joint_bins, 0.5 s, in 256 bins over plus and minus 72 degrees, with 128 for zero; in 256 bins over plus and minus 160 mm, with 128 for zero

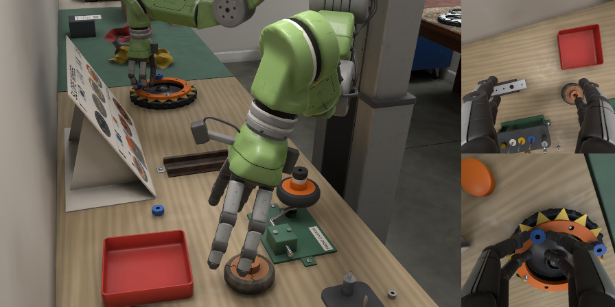R joints 40 -11 43 61 142 114 -139, 384 -456 876, 0 0 -100, -49 -87 0, 23, tips 18 -20 147, 18 20 147, -18 18 147, -18 -19 146. L joints 54 12 11 101 138 147 149, 399 527 1030, 32 -1 -95, -26 -96 -8, 126, tips 18 74 147, 18 -74 147, -18 -74 147, -18 74 147. Torso joints 847. Base. Camera 556 1039 1438, -26 -84 -48, -96 29 1

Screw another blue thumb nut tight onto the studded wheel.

126 130 123 131 127 130 171 8 128 146 119 128 104 115 128 105 117 128 151 117 128 128 128 128 128 128 128 255 128 128 128 128 128 128 128 128 128 128 128 128 128 128 128 128
